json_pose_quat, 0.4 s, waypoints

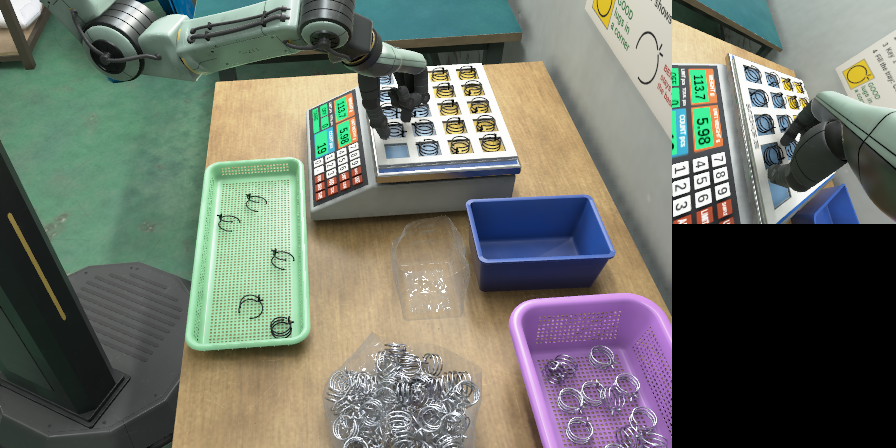R 271 -632 145, -6 -19 -98, 96 -29 -1, 20, tips 19 28 149, 20 83 150, 8 52 86, -13 48 77. Base. Camera -580 -956 822, 62 33 -71, 43 -90 -4
{"arm": {"position": [0.271, -0.632, 0.145], "rotation": [0.057, 0.798, 0.594, -0.082], "gripper": 0.020, "thumb": [0.019, 0.028, 0.149], "index": [0.020, 0.083, 0.150], "middle": [0.008, 0.052, 0.086], "ring": [-0.013, 0.048, 0.077]}, "base": [0.000, 0.000, 0.000]}

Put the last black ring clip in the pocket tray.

{"arm": {"position": [0.251, -0.631, 0.169], "rotation": [0.057, 0.816, 0.569, -0.080], "thumb": [0.020, 0.028, 0.149], "middle": [0.008, 0.051, 0.088], "ring": [-0.014, 0.048, 0.079]}}
